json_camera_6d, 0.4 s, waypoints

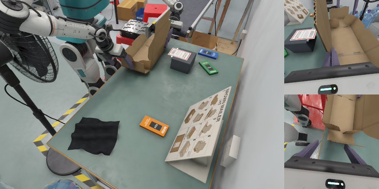R -110 -161 943, 29 36 89, 90 22 -38, 112. L 143 -315 1107, -35 94 -5, -91 -33 25, 3. Base. Camera 1390, 0 -66 -75
{"right": {"position": [-0.110, -0.161, 0.943], "rotation": [0.330, -0.908, 0.259, 0.898, 0.217, -0.384], "gripper": 0.112}, "left": {"position": [0.143, -0.315, 1.107], "rotation": [-0.221, -0.138, -0.965, -0.911, -0.325, 0.255], "gripper": 0.003}, "base": [0.000, 0.000, 0.000]}

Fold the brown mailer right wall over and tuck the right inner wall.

{"right": {"position": [-0.094, -0.200, 0.955], "rotation": [0.381, -0.837, 0.393, 0.831, 0.124, -0.542], "gripper": 0.122}, "left": {"position": [0.141, -0.311, 1.111], "rotation": [-0.243, -0.132, -0.961, -0.912, -0.307, 0.273], "gripper": 0.000}, "base": [0.000, 0.000, 0.000]}
